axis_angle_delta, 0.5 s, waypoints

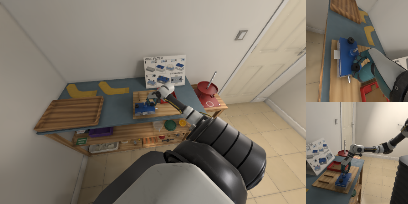R 449 -390 894, 0 0 -100, 92 40 0, 24, tips 15 27 124, 24 67 125, 7 67 125, -10 40 60, -21 41 54. Base. Head -41 50. Camera 50 -56 1539, 49 -42 -77, -65 -76 0

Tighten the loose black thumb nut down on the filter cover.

position: 0.0 0.1 -0.1; rotation: 0.00 0.00 -1.00 58.3; gripper: 1.0; thumb: 0.2 2.3 -0.8; index: -0.2 -1.2 -0.3; middle: -0.1 -1.3 -0.5; ring: 0.0 0.1 -0.3; little: 0.0 0.1 -0.4
base: 0.0 0.0 0.0
